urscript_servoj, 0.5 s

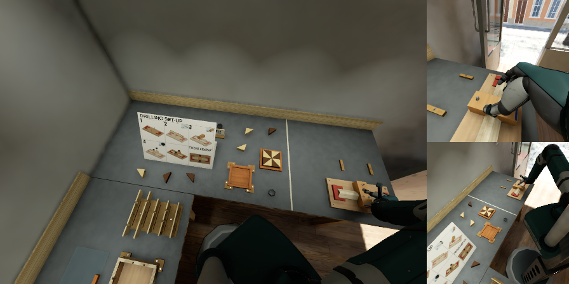R joints 11 71 86 -28 52, 732 -97 106, 46 39 -80, 64 -77 -1, 40, tips 15 9 124, 14 86 125, 6 43 74. Torso joints 820. Base. Head 53 60. Camera -19 226 955, 30 40 -87, 79 -61 0
servoj([0.1963, 1.2447, 1.5040, -0.4836, 0.9054])
rq_move(148)
set_thumb([0.015, 0.009, 0.124])
set_index([0.014, 0.086, 0.125])
set_middle([0.006, 0.043, 0.074])
set_torso([0.820])
set_base([0.000, 0.000, 0.0000])
set_head([0.9185, 1.0502])

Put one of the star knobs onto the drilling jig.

servoj([0.0605, 1.0989, 1.7928, -0.5834, 0.7339])
rq_move(150)
set_index([0.015, 0.084, 0.125])
set_base([0.000, 0.000, 0.0003])
